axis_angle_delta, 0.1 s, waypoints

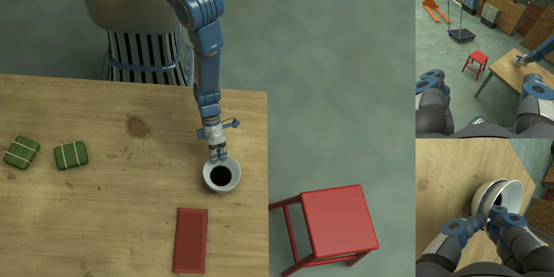R 316 -636 82, 22 -62 -75, 24 -71 66, 0, tips 0 -10 115, 15 11 120, -15 12 120. L 376 60 322, 49 -81 -33, -71 -59 39, 115, tips 0 72 116, 15 -71 117, -15 -71 117. Camera 230 -1072 1325, 4 37 -93, 100 4 6

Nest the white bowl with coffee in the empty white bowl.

right position: 0.0 0.0 0.0; rotation: -0.96 -0.26 -0.06 0.2; gripper: 0.4; thumb: 0.0 -0.2 0.0; index: 0.0 0.3 -0.2; middle: 0.0 0.4 -0.1
left position: 0.0 0.0 0.0
